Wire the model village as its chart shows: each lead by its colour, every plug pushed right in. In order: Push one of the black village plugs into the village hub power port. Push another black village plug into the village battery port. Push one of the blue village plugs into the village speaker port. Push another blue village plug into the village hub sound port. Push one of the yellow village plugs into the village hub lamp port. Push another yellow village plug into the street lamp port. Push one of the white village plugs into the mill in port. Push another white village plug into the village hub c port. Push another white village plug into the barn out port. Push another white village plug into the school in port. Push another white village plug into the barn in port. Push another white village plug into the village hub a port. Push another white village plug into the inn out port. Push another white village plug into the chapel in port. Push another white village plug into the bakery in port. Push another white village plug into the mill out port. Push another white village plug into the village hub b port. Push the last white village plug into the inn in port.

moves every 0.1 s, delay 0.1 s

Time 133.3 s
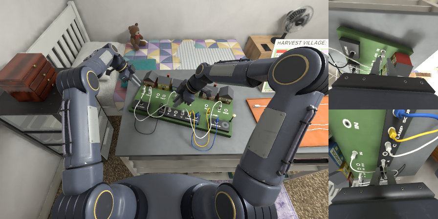C555 R512647365451587502497500400018e569552308 L462652404549587498503500600018e434580331 E500554

R524463499499500485500 L487460483500500515500
R533477498499500483500 L485473470500499517500e513448467
R539488496500499481500 L483484459500499518500
R543496495500499480500 L481491451500499520500
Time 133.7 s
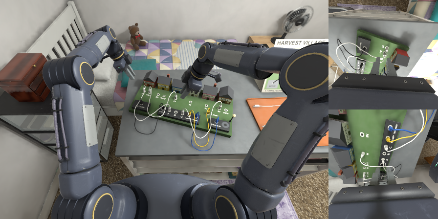C555 R521631364469595501497500400018e565544299 L457635398531595499503500600018e438564323 E500554

R545500495499499480500 L481494448500499520500
R546501496499499480500 L482495449499499520500
R545500496499499480500 L482495450499499520500
R541500496500499482500 L483495454500500518500
